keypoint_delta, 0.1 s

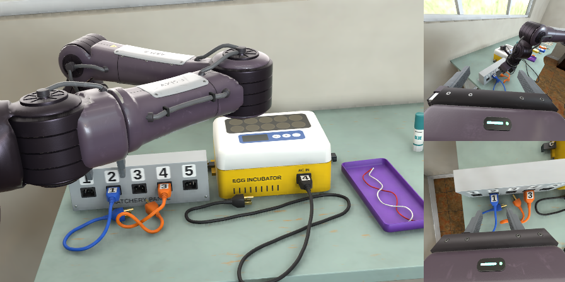R -247 563 1079, -2 92 40, 100 0 5, 54. L -461 343 960, 71 27 65, 68 -1 -74, 110. Camera 686, -3 42 90, 100 6 0

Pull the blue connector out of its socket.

R498503501501501499501501499 L500500500501500499501500499
